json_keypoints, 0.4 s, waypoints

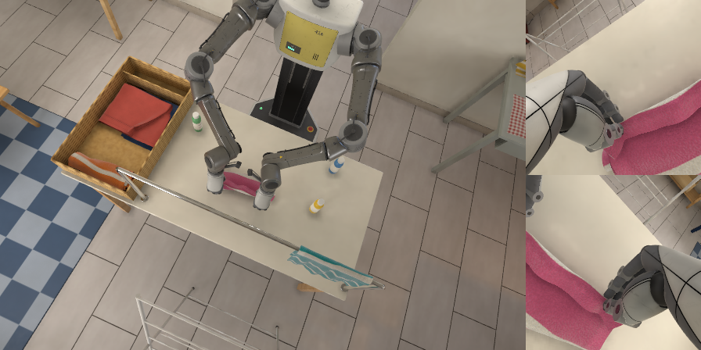R 742 -108 879, -39 -7 -92, 90 17 -40, 0, tips 18 46 132, 23 62 135, 7 64 135, -11 56 131. L 728 79 871, -39 -5 -92, -91 -12 39, 0, tips 18 -47 132, 24 -63 135, 6 -62 136, -11 -57 131. Base. Camera 1135 114 2218, -35 -5 -93, -39 92 10
{"right": {"points": [789.1, -99.7, 988.5, 732.5, -110.2, 882.7, 750.9, -106.6, 874.5], "thumb": [18.0, 46.4, 132.0], "index": [23.0, 62.4, 135.4], "middle": [6.8, 63.6, 135.4], "ring": [-11.1, 56.4, 131.2]}, "left": {"points": [775.4, 85.1, 981.0, 719.3, 77.9, 874.7, 737.5, 80.3, 866.8], "thumb": [18.2, -47.3, 131.8], "index": [24.1, -62.9, 135.1], "middle": [6.0, -62.4, 135.5], "ring": [-10.9, -57.1, 131.2]}, "base": [0.0, 0.0, 0.000]}

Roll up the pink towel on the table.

{"right": {"points": [808.6, -96.0, 967.7, 746.5, -106.9, 865.1, 764.0, -103.9, 856.1], "thumb": [20.1, 71.4, 119.9], "index": [21.5, 43.6, 127.4], "middle": [6.2, 53.1, 130.2], "ring": [-11.1, 56.3, 131.2]}, "left": {"points": [789.3, 87.8, 956.1, 728.0, 79.8, 852.8, 745.7, 82.2, 844.0], "thumb": [20.2, -71.4, 119.8], "index": [21.9, -45.2, 127.9], "middle": [5.7, -53.0, 130.5], "ring": [-10.9, -57.5, 131.2]}, "base": [0.2, 0.0, 0.000]}
